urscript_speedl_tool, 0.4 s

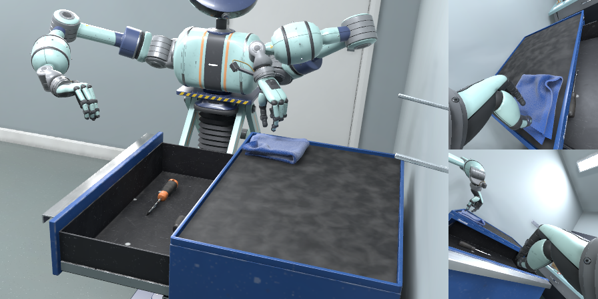R -351 552 1573, 52 71 -47, 52 -70 -48, 0, tips 15 41 124, 22 51 126, 4 50 125, -12 51 122. L 165 556 1576, 2 100 -1, -53 2 85, 14, tips 15 -26 125, 15 -67 125, 7 -43 74, -10 -40 66. Camera 779, 2 38 93, 100 -6 0

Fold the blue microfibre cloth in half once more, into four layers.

speedl(in_tool([0.000, 0.000, 0.000, 0.00, 0.00, 0.00]), a=5) # right
rq_move(255) # right
set_thumb([0.000, 0.000, 0.000]) # right
set_index([0.000, 0.000, 0.000]) # right
set_middle([0.000, 0.000, 0.000]) # right
set_ring([0.000, 0.000, 0.000]) # right
speedl(in_tool([0.031, 0.025, 0.057, 0.00, 0.01, 0.32]), a=5) # left
rq_move(218) # left
set_thumb([0.000, 0.000, 0.000]) # left
set_index([0.000, 0.000, 0.000]) # left
set_middle([0.000, 0.000, 0.000]) # left
set_ring([0.000, 0.000, 0.000]) # left
